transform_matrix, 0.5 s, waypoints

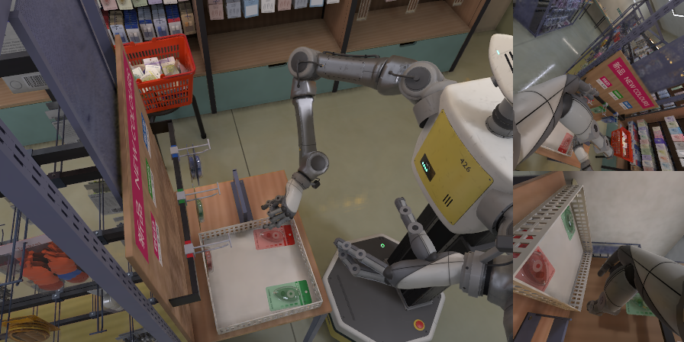R 545 -145 141, 82 -8 -56, 21 96 17, 37, tips 13 14 134, 16 88 136, 7 47 80, -11 44 71. L 458 182 672, 22 -96 -19, -88 -28 38, 104, tips 9 10 133, 25 -112 135, 6 -113 135, -11 -113 131. Camera 712 420 1252, -13 -55 -82, -97 24 0
right matrix: -0.527 0.208 0.824 0.545 0.253 0.964 -0.082 -0.145 -0.812 0.165 -0.560 0.141; gripper: 0.037; thumb: 0.013 0.014 0.134; index: 0.016 0.088 0.136; middle: 0.007 0.047 0.080; ring: -0.011 0.044 0.071
left matrix: 0.411 -0.883 0.225 0.458 -0.079 -0.280 -0.957 0.182 0.908 0.375 -0.185 0.672; gripper: 0.104; thumb: 0.009 0.010 0.133; index: 0.025 -0.112 0.135; middle: 0.006 -0.113 0.135; ring: -0.011 -0.113 0.131

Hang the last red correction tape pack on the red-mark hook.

right matrix: -0.853 0.287 0.435 0.498 0.270 0.957 -0.103 -0.122 -0.446 0.030 -0.894 0.050; gripper: 0.038; ring: -0.011 0.043 0.071
left matrix: 0.410 -0.884 0.225 0.457 -0.079 -0.280 -0.957 0.183 0.908 0.375 -0.185 0.672
